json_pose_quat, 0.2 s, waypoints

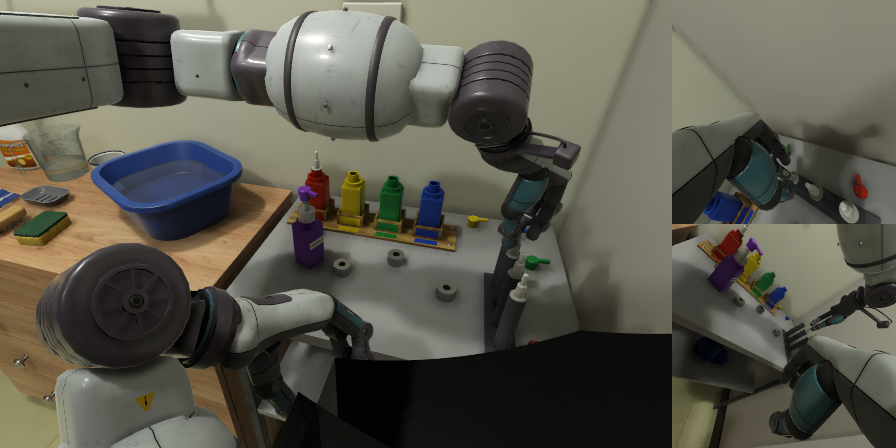R 377 -19 911, 0 -39 -92, 95 -29 12, 50, tips 22 23 154, 30 93 155, 6 93 154. L 707 -186 964, 0 0 -100, -86 50 0, 24, tips 21 -35 153, 30 -80 154, 6 -80 154. Base. Camera 163 -145 1306, 74 37 -57, 44 -90 -2
{"right": {"position": [0.377, -0.019, 0.911], "rotation": [0.161, 0.795, 0.573, -0.115], "gripper": 0.050, "thumb": [0.022, 0.023, 0.154], "index": [0.030, 0.093, 0.155], "middle": [0.006, 0.093, 0.154]}, "left": {"position": [0.707, -0.186, 0.964], "rotation": [0.002, 0.499, -0.867, 0.001], "gripper": 0.024, "thumb": [0.021, -0.035, 0.153], "index": [0.030, -0.080, 0.154], "middle": [0.006, -0.080, 0.154]}, "base": [0.000, 0.000, 0.000]}

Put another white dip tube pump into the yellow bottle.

{"right": {"index": [0.030, 0.092, 0.155], "middle": [0.006, 0.094, 0.154]}, "left": {"position": [0.707, -0.187, 0.954], "rotation": [0.004, 0.499, -0.867, 0.005]}}
